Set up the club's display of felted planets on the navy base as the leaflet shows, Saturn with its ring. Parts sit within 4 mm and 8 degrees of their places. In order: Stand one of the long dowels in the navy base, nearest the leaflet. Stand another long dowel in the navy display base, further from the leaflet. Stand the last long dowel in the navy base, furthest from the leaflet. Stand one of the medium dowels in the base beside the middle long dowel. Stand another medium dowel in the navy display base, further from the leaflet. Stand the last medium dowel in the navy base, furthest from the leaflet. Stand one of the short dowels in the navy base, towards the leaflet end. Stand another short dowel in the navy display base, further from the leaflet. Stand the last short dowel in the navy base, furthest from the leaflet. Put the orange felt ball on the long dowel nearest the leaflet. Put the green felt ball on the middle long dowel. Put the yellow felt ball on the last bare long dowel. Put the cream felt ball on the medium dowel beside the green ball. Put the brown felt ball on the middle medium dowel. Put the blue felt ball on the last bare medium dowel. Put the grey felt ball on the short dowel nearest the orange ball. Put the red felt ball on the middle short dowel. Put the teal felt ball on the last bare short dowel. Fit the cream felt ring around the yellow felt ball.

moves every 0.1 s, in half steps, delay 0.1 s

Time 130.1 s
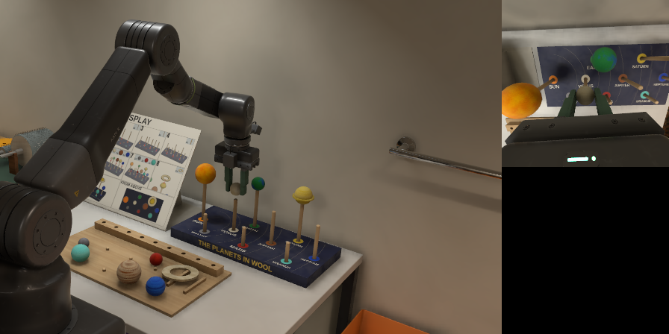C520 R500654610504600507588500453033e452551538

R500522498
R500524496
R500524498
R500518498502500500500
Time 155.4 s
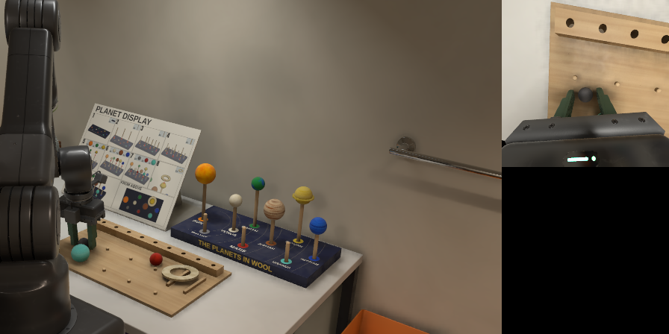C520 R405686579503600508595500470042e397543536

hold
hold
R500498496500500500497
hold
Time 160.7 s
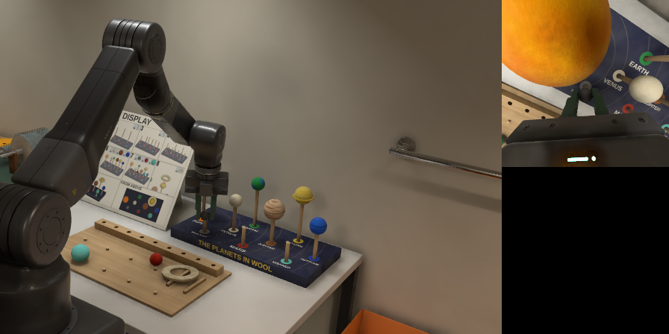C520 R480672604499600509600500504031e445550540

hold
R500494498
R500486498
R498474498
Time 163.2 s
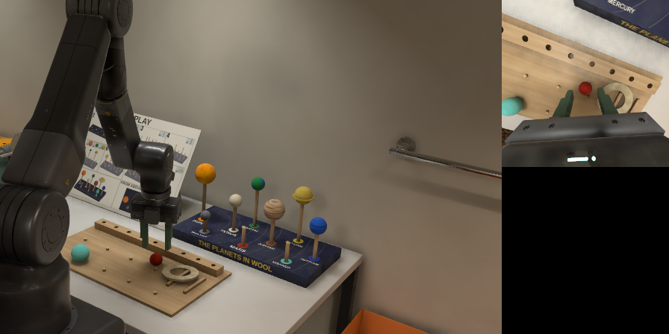C520 R454676565501600509600500491045e431533528

R500528498500496500500
R500530498
R500530498
R500522498
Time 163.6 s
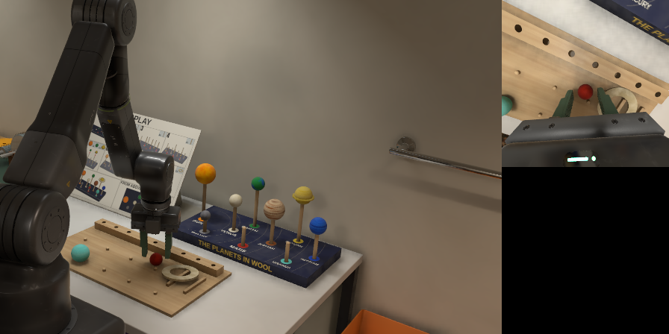C520 R454682564500600509600500497045e432537533

R500514498
hold
hold
R500498498500500500484
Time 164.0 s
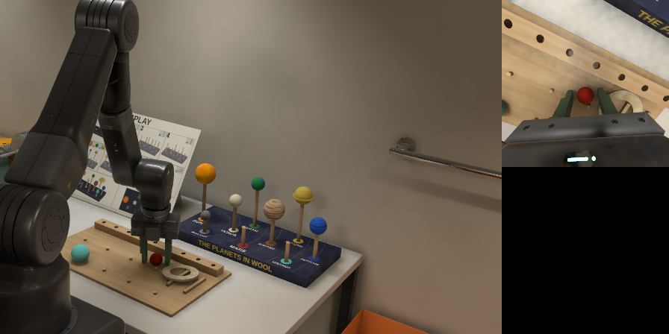C520 R454686564501600509600500497045e433540535

hold
hold
hold
hold
R500500498500500500497
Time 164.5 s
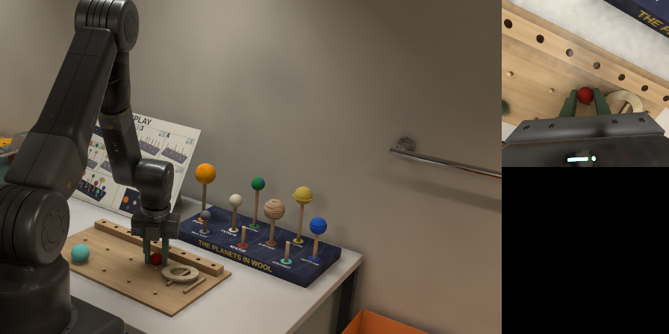C520 R454686564501600508600500497030e433540535

hold
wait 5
R500486498
R502470500
R516454506500504500500
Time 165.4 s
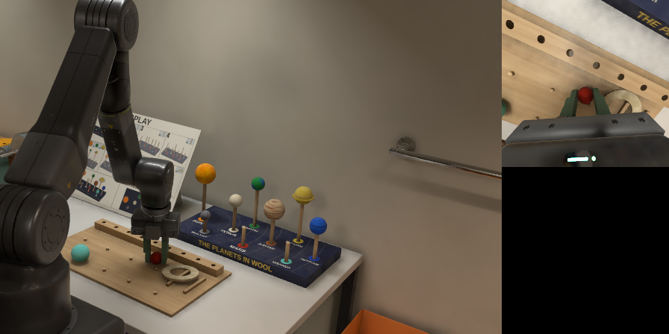C520 R454683564501600508600500497029e432538533

R536446513500512500500
R560448525500522500500
R576458531500532500500
R578466533500536500500
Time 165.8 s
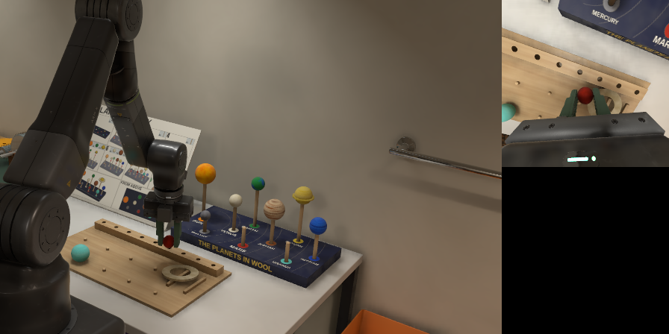C520 R463674569501600508599500485029e436534528

R572472529500538500500
R568474527500538500500
R568474527502538500500
R568474529502536500500
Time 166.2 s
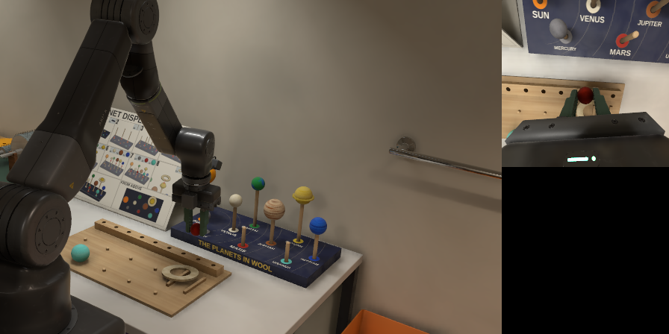C520 R479668575503600507591500458029e443534527

R570474529500536498500
R574472533500536498500
R580474533500536500500
R576484531500528500500
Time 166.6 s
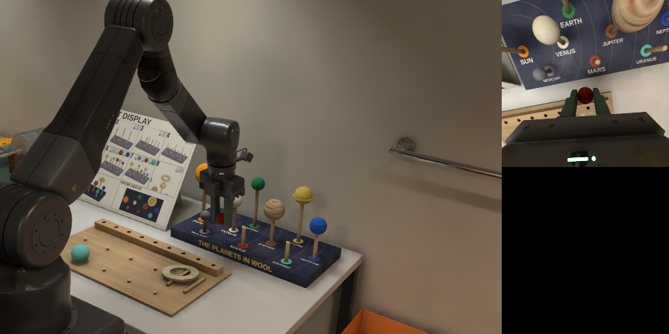C520 R495662583506600507577500436029e450537527

R564496527500518500500
R542510517
R520518508
R506514502
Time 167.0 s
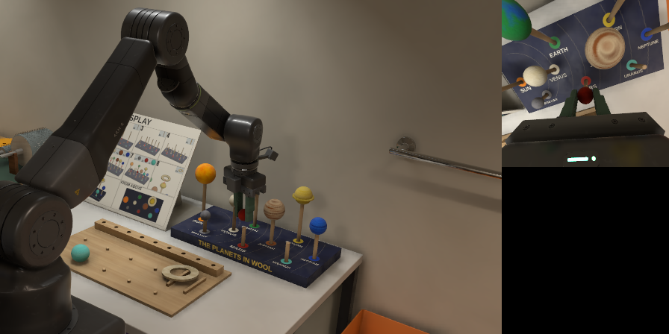C520 R506663588506600505569500427029e457544530

hold
hold
hold
R500508498
R498518498
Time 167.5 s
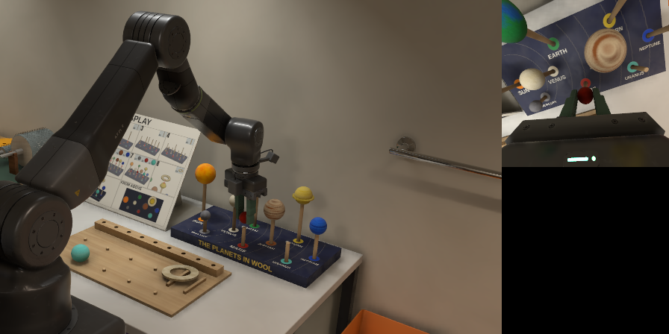C520 R507664588506600506569500428029e457545531

R498522498
R498522498
R500520498
R500520498
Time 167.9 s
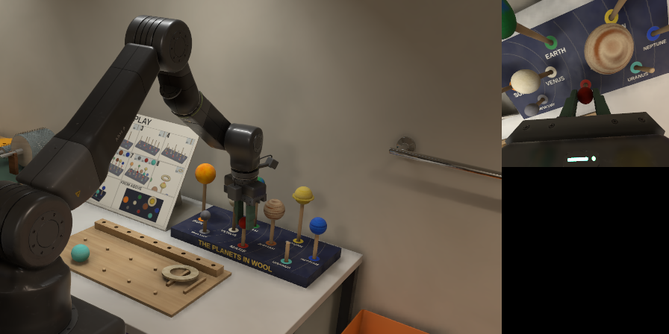C520 R507669588506600506569500428029e458548533

R500514498
R498510498
hold
hold
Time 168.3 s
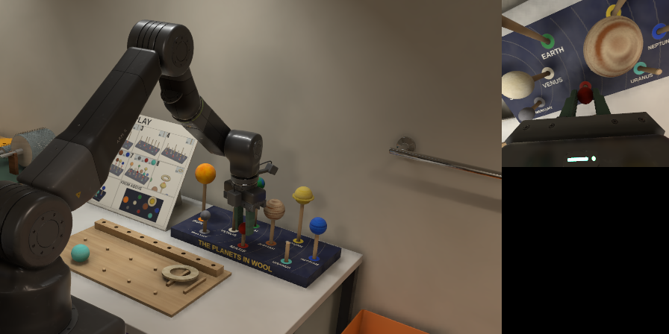C520 R507672588506600506569500428029e459550534

hold
R500500498500500500515
hold
hold
hold
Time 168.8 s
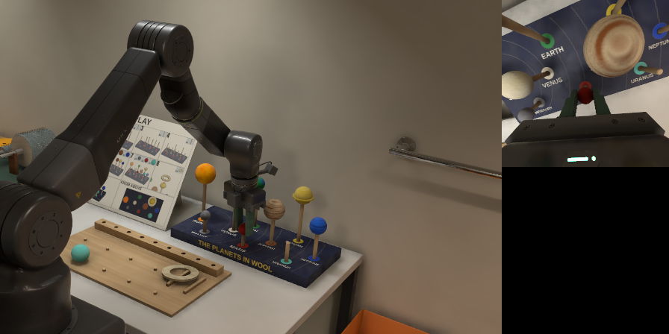C520 R507672588506600506569500428029e459550534

hold
hold
R500494500
R500484500
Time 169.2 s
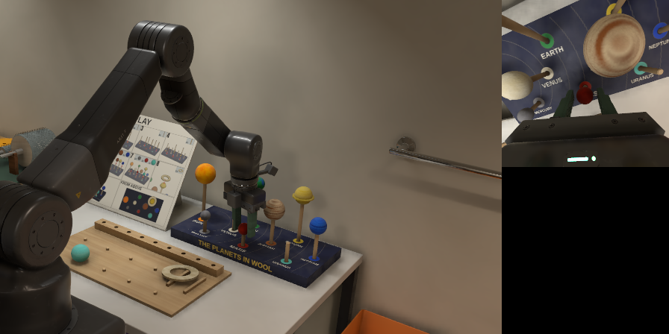C520 R507672588506600506569500428044e459550534

R498472498
R492454496
R482442494500500500514
R448452487500498500500
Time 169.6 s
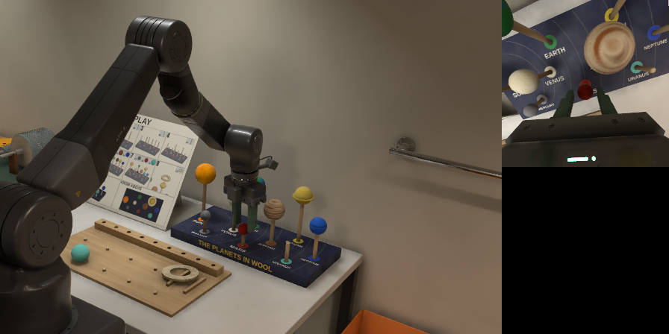C520 R506667588506600506569500428044e458546532

R414474477500492500500
R396490474500488498500
R394498472500486500500
R394502472500484500500
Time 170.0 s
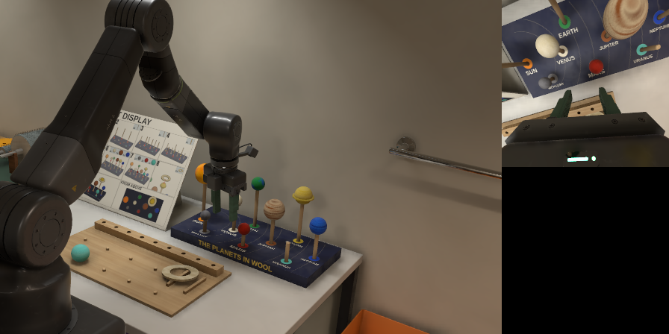C520 R491660584506600506572500431058e448537527

R394506472500482500500
R392506472500480500500
R392506472500480502500
R394506472500480502500
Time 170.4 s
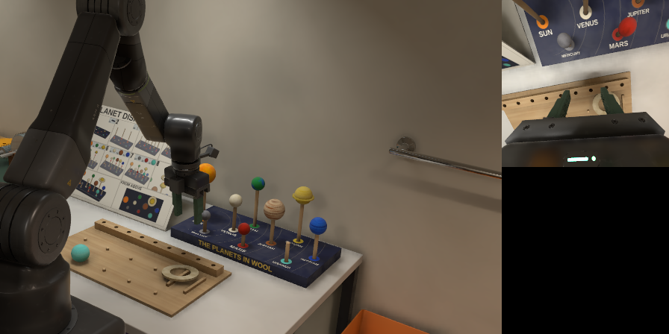C520 R468661578506600507581499441058e436530525

R394506472500480502500
R394506472500480500500
R394506472500480500500
R394506472500482502500
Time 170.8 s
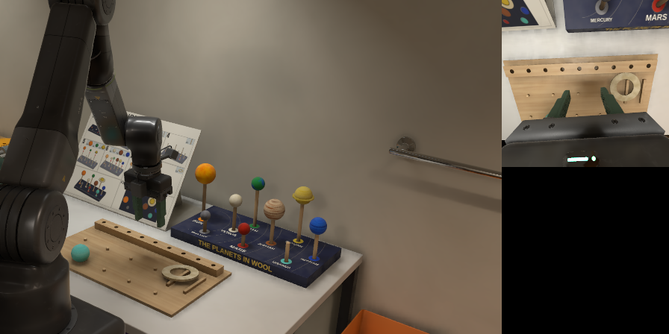C520 R446663572505600508589500454058e423526522

R394506472500484502500
R398510471500486502500
R404516473500488500500
R418520477500492500500
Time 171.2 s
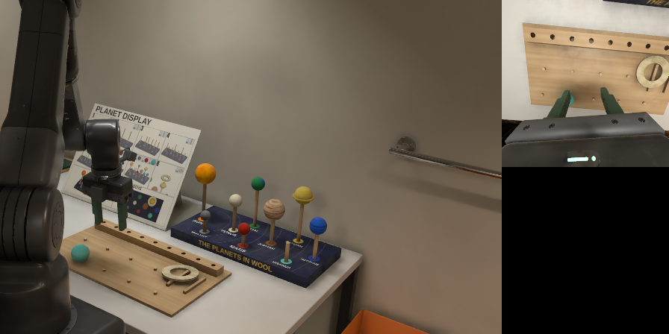C520 R423665566503600508594500465058e410525520

R436524483
R462524487
R480522492500500502500
R492514496
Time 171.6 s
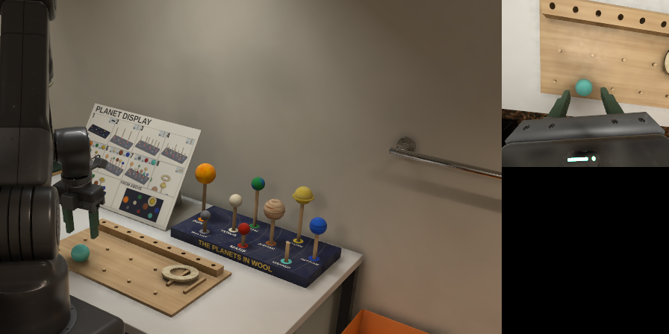C520 R409670563504600508595499468058e400527521

hold
hold
R502498498
hold
hold
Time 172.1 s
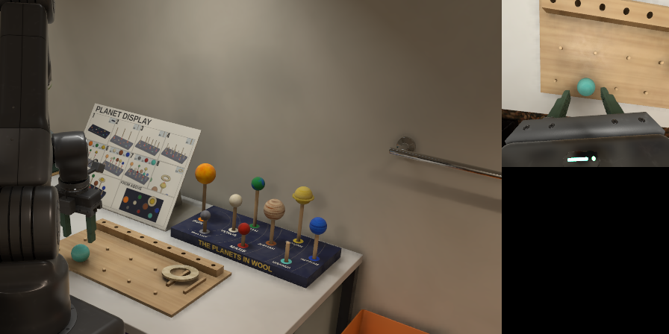C520 R408672562503600508595500468058e399528522

R502498498
R504498498
hold
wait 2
R500516498
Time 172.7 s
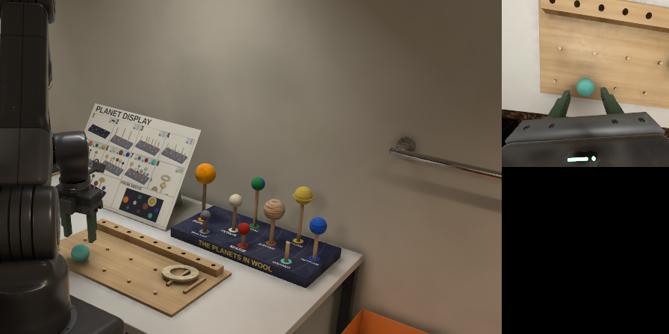C520 R408672562503600508595500468058e399528522

R500534496
R500548498
R502550498
R502542498
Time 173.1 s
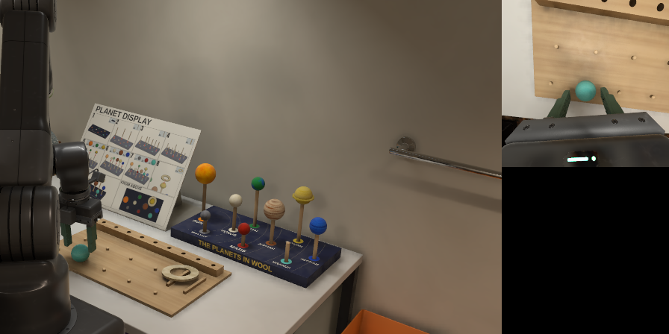C520 R408680562503600508595500468058e398533527

R502528498
R500514498
hold
hold
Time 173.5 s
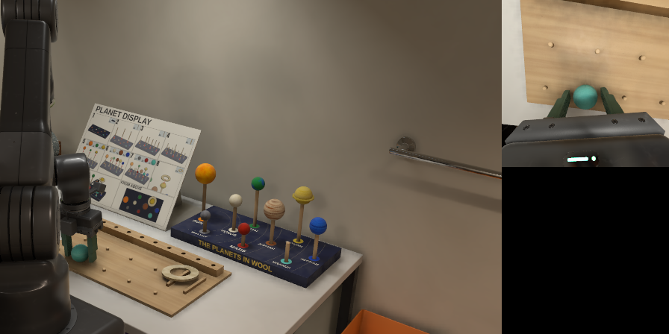C520 R408685562503600508595500468058e397538532

R502498498500500500482
hold
hold
hold
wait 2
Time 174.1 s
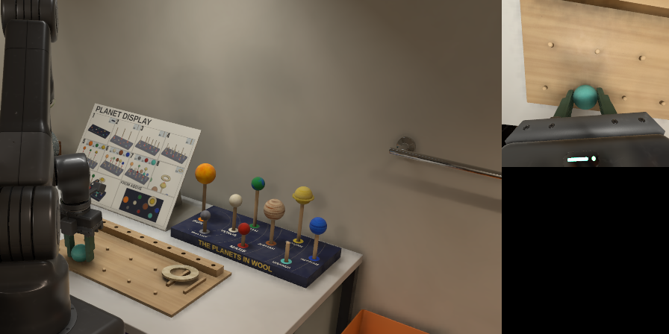C520 R408685562503600508595500468042e397538532

hold
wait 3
R500486498
R504472498
R520462498
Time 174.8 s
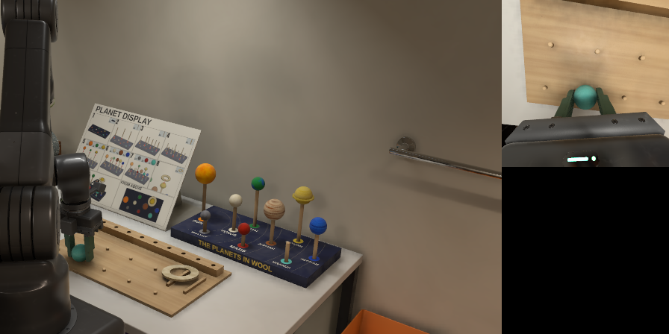C520 R408684562503600508595500468041e397538532

R542458499
R570462503
R592468505500502500500
R602474505500504500500
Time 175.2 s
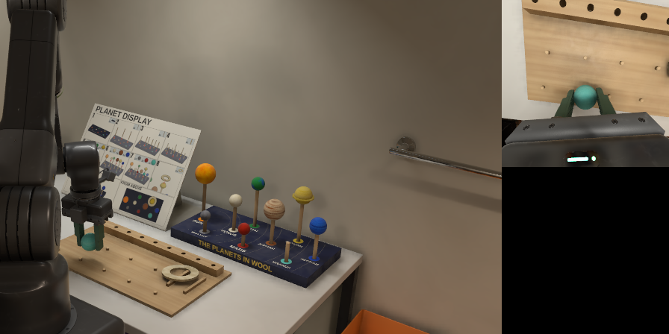C520 R419676563503600508595500468041e408530526

R606478504500504500500
R608480504500506500500
R608482504500506498500
R606482504500506498500
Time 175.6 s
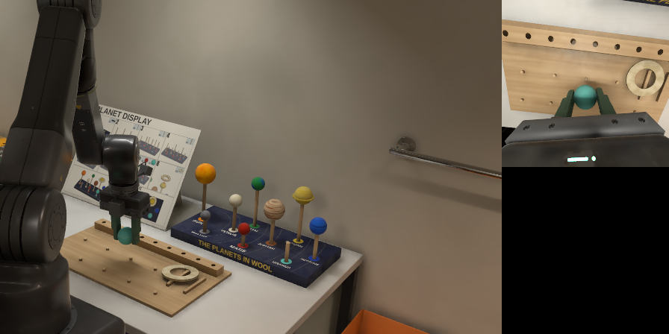C520 R442671565502600508594501465041e424529525

R606482504
R608482504500506500500
R608484504500506500500
R606484504500506498500
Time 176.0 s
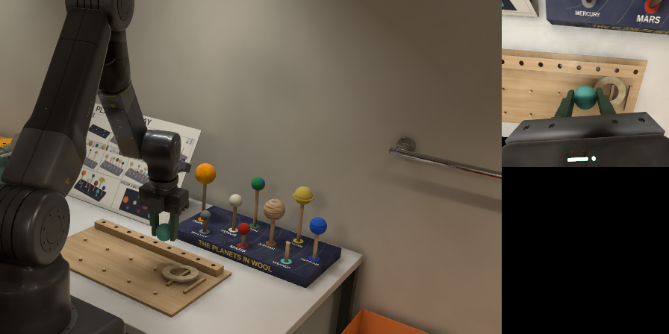C520 R462668566503600508592501462041e434529523

R606482504500506498500
R606482504500506498500
R606482504500506498500
R606482504500506500500
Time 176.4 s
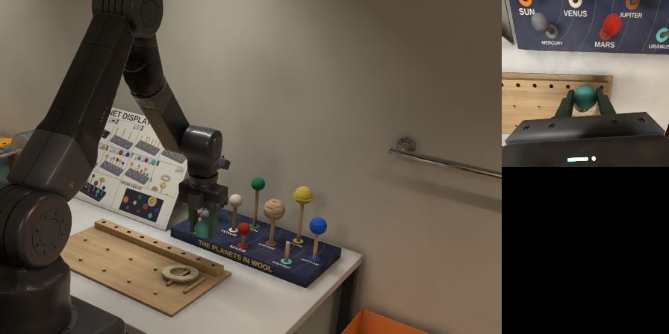C520 R485665568503600508591500458041e447531522

R606482504500506500500
R606484504
R606486506500504498500
R604490506
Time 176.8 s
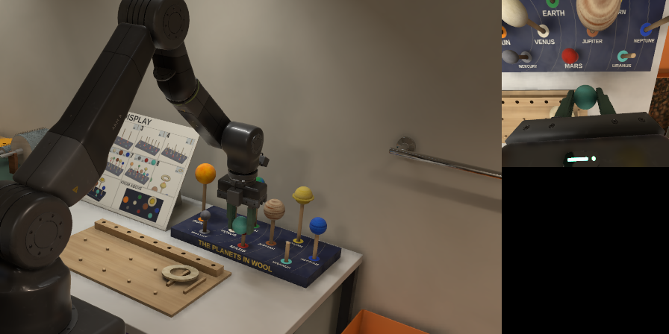C520 R507661569503600507589501454041e459536521

R598494505
R584500503500502500500
R566506503
R542514501
